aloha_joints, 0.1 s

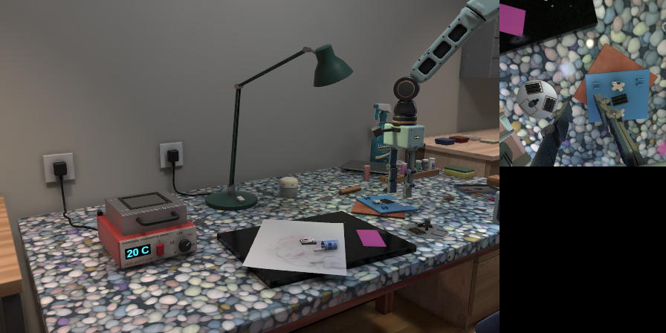R joints -9 17 20 125 -9 39 -49, 364 173 838, -1 0 -100, 100 -10 -1, 46. Torso joints 262. Base. Camera -431 1159 1176, 83 -51 -22, -52 -85 0
[-0.164, 0.304, 0.344, 2.187, -0.149, 0.681, -0.861, 0.33, 0.262, 0.000, 0.000, 0.000]

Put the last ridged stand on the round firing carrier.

[-0.103, 0.388, 0.313, 2.089, -0.185, 0.697, -0.960, 0.33, 0.262, 0.000, 0.000, 0.000]
